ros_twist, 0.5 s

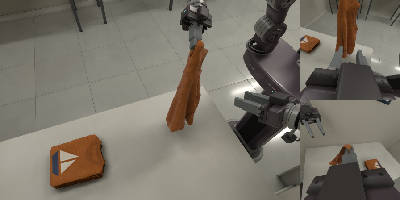R 543 -59 1336, 41 85 -33, 87 -25 42, 2. L 458 137 1255, 29 -84 -45, -96 -26 -13, 40. Base. Camera 847 363 1732, -19 -55 -82, -94 33 0

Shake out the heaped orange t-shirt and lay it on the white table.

right_twist: {linear: {x: 0.001, y: -0.022, z: 0.018}, angular: {x: -0.36, y: -0.18, z: -0.26}}
right_gripper: {position: 0.000}
left_twist: {linear: {x: 0.003, y: -0.009, z: -0.114}, angular: {x: -0.28, y: 0.13, z: 0.14}}
left_gripper: {position: 0.040}
cmd_vel: {linear: {x: 0.000, y: 0.000}, angular: {z: 0.000}}
